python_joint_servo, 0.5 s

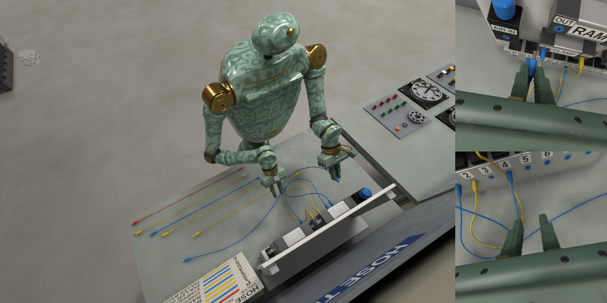R joints 11 20 -34 127 35 -111 74, 422 -152 159, 62 1 -78, 1 -100 0, 26. L joints 38 -3 -34 111 52 -143 88, 505 57 290, 61 0 -79, -1 -100 -1, 11. Torso joints 469. Base. Camera 629 -458 1132, -47 18 -86, 47 88 -6
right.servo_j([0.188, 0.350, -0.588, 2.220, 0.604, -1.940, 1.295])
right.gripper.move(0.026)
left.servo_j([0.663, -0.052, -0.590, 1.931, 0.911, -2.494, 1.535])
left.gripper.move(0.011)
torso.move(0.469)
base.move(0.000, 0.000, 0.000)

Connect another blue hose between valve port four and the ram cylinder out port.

right.servo_j([0.165, 0.350, -0.560, 2.275, 0.638, -2.003, 1.303])
left.servo_j([0.674, -0.049, -0.592, 1.918, 0.908, -2.479, 1.530])
left.gripper.move(0.000)
